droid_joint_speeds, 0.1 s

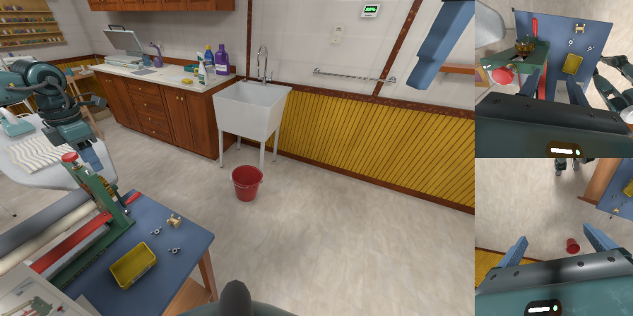R joints -8 136 44 100 143 -104 39, 325 -261 572, 0 0 -100, 0 100 0, 110. L joints 115 59 -114 87 -78 89 -12, 492 377 319, 0 1 -100, -60 -80 -1, 52. Torso joints 500. Base. Camera 115 -1 626, 79 -1 -62, -1 -100 0

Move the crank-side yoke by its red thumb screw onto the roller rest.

[0.00, 0.00, 0.00, 0.00, 0.00, 0.00, 0.00, 0.00, 0.04, -0.18, 0.08, -0.93, 0.02, 0.31, -0.45, 0.53, 0.000, 0.000, 0.000, 0.00]
